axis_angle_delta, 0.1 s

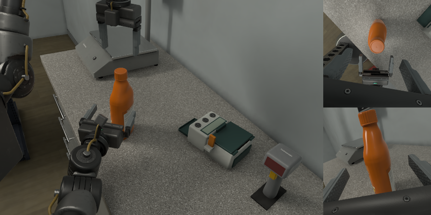R 302 372 158, -8 100 0, 100 8 0, 110. L 294 459 327, 0 -1 -100, 99 -11 0, 88. Camera 580 -203 668, -18 77 -61, 96 27 5

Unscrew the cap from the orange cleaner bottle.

right position: -0.1 0.0 -1.9
left position: -0.1 0.0 -1.9
